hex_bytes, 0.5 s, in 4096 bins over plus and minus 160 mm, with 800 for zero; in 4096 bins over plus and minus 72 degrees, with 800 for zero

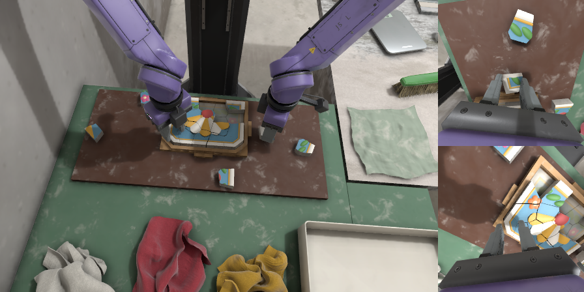R -85 640 386, 0 100 0, 75 0 66, 33. L 163 651 401, 0 100 0, -35 0 -94, 39. Camera 704, 4 88 47, 100 -5 0

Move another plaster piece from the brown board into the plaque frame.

9346B377E7F58009EC6DA5C37F272B7FA7FF81DAEF
